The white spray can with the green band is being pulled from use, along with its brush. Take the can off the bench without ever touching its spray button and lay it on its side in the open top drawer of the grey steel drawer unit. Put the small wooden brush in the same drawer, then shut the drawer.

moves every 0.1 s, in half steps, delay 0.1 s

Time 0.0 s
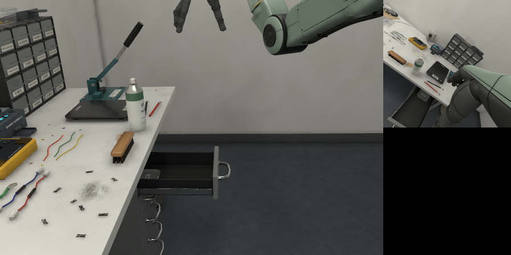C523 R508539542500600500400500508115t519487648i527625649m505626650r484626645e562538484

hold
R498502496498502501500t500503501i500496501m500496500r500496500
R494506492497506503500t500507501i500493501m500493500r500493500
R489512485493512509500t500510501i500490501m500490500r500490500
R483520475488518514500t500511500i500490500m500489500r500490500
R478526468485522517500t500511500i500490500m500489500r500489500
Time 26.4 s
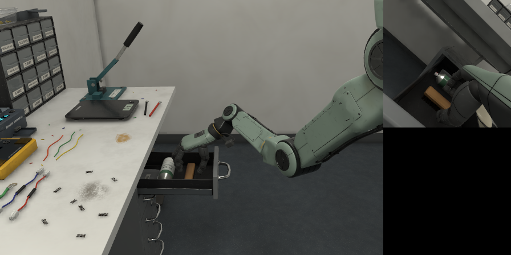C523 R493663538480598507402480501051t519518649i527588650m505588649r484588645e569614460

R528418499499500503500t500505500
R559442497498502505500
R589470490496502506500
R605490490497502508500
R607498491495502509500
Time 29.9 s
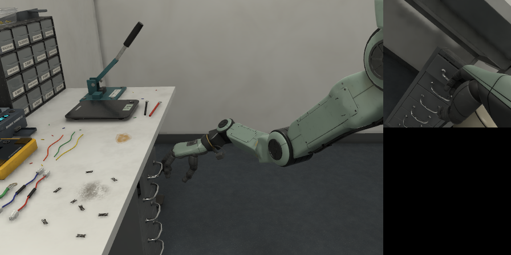C523 R481673539466594502406466507045t519525649i527588650m505589650r484588645e565608465

R472500501
R479500502m500499500
R489498500m499497499
R496498502m499498500
hold
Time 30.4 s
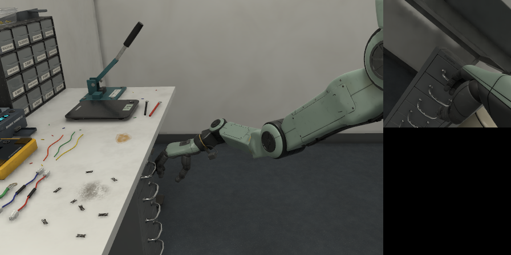C523 R475673539466594503406466507044t519525648i527588650m506588650r484588645e560604468

hold
hold
R513498499m500501500
R527494497t500498500i500502500m500503500r500502500
R550488496t500494500i500505500m500506500r500506500
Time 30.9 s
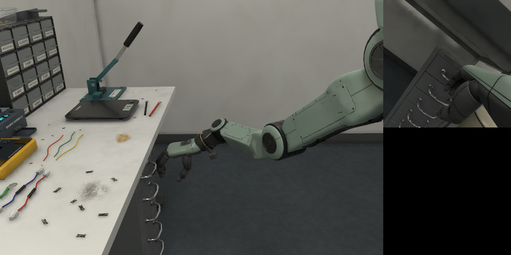C523 R477673539466594503406466507044t519525648i527588650m505588650r484588645e561605467

R569480494t500491500i500508500m500509500r500509500
R586474492t500489500i500510500m500510500r500510500
R592468491t500489500i500511500m500511500r500511500
R590468492t500489500i500511500m500511500r500511500
R582472493t500488500i500511500m500511500r500511500
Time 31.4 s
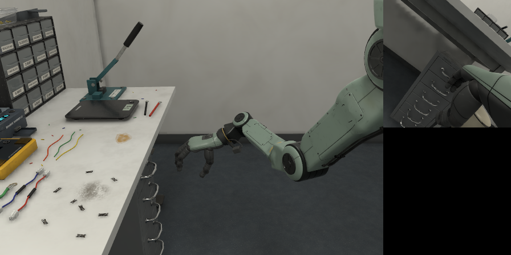C523 R495667538466594503406466507067t519513649i528600650m505600650r484600645e573616459

R560480494t500488500i500511500m500511500r500511500
R538486497t500490500i500509500m500509500r500509500
R517494499
hold
hold
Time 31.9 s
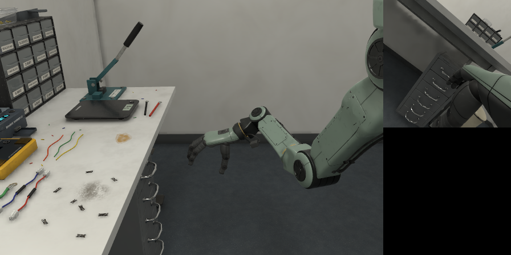C523 R510662537466594503406465507099t519497649i528615650m505615650r484616645e580620455

hold
hold
hold
hold
hold
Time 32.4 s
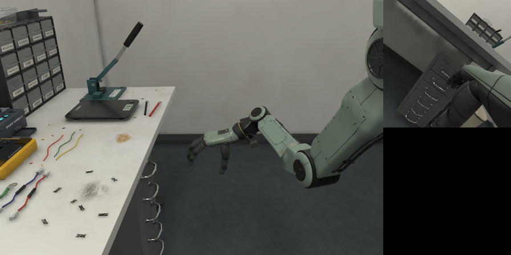C523 R510662537466594503406466507100t519496649i528615650m505615650r484616645e580620455

hold
hold
hold
hold
hold
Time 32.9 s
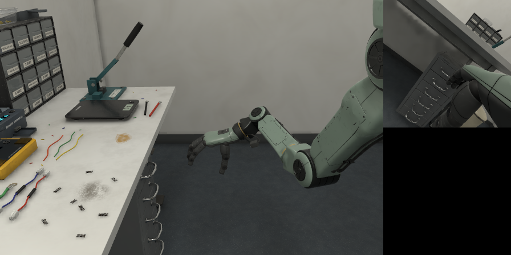C523 R510662537466594503406466507100t519496649i528615650m505615650r484616645e580620455

hold
hold
hold
hold
hold
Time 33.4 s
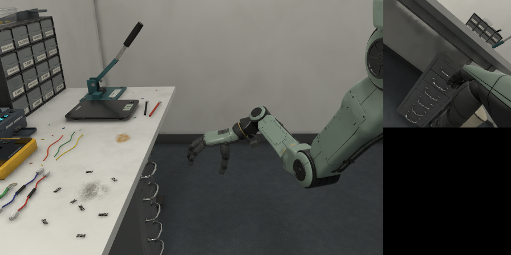C523 R510662537466594503406466507100t519496649i528615650m505615650r484616645e580620455

hold
hold
hold
hold
hold
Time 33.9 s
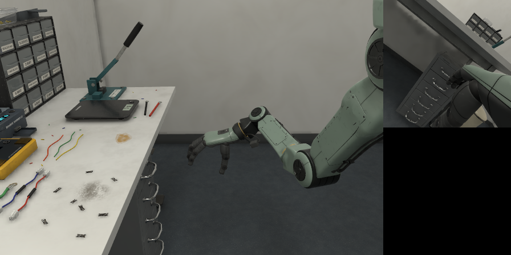C523 R510662537466594503406466507100t519496649i528615650m505615650r484616645e580620455

hold
hold
hold
hold
hold
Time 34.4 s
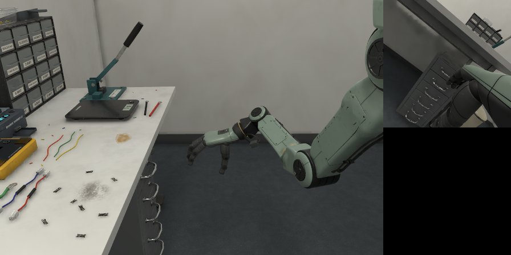C523 R510662537466594503406466507100t519496649i528615650m505615650r484616645e580620455

done
